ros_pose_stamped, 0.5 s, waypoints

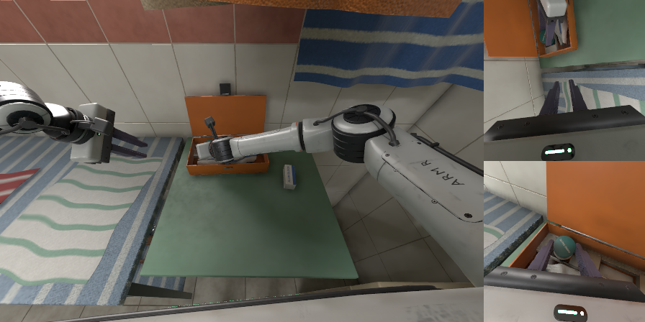R 655 90 47, 73 28 -62, 31 -95 -7, 55. L 529 280 162, 49 -19 -85, -87 2 -50, 24. Base. Head -4 49. Camera 148 -6 519, 66 -5 -75, -8 -100 0
right_pose: {position: {x: 0.6547, y: 0.0899, z: 0.0472}, orientation: {x: -0.891, y: -0.129, z: -0.425, w: 0.098}}
right_gripper: {position: 0.0550}
left_pose: {position: {x: 0.5294, y: 0.2803, z: 0.1616}, orientation: {x: -0.655, y: 0.705, z: -0.243, w: 0.120}}
left_gripper: {position: 0.0244}
base: {forward: 0.0000, left: 0.0000, turn_left: 0.000}
head: {pan: -0.077, tilt: 0.852}

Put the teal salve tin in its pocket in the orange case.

right_pose: {position: {x: 0.6590, y: 0.0936, z: 0.0352}, orientation: {x: -0.917, y: -0.143, z: -0.369, w: 0.057}}
right_gripper: {position: 0.0513}
left_pose: {position: {x: 0.5291, y: 0.2812, z: 0.1613}, orientation: {x: -0.655, y: 0.705, z: -0.243, w: 0.120}}
base: {forward: -0.0002, left: 0.0000, turn_left: 0.000}
